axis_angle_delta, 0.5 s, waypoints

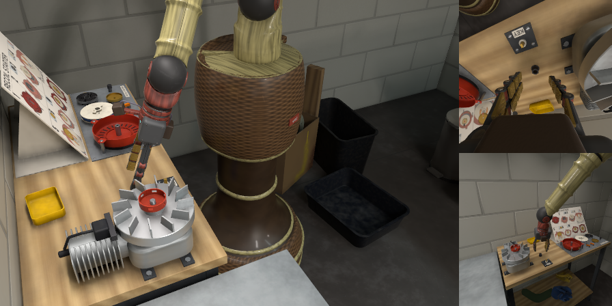R 134 -629 72, -24 -26 -94, 74 -68 0, 64. Base. Camera 831 -1110 718, -52 62 -58, 77 64 0

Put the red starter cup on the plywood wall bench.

position: 0.9 -0.5 10.4; rotation: 0.16 -0.21 -0.97 3.6
